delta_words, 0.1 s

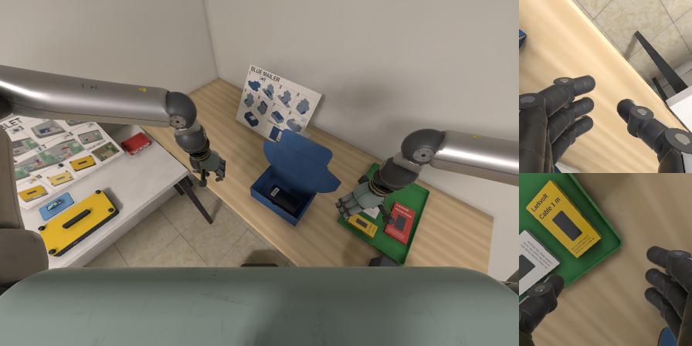R 341 584 240, 0 100 0, -97 0 -26, 79, tips 0 -50 144, 23 47 147, 0 47 147, -23 47 147. L -178 543 362, -2 99 17, -100 -1 -3, 22, tips 0 21 145, 23 -19 147, 0 -19 147, -23 -19 147. Base. Head 0 56. Camera 698, 0 83 56, 100 0 0

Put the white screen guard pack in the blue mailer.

R right 22 away 9 cw 9 open 1t500500500i500501500m500500500r500501500 L right 0 open 1t500500500i500500500m500500500r500500500 B500500500
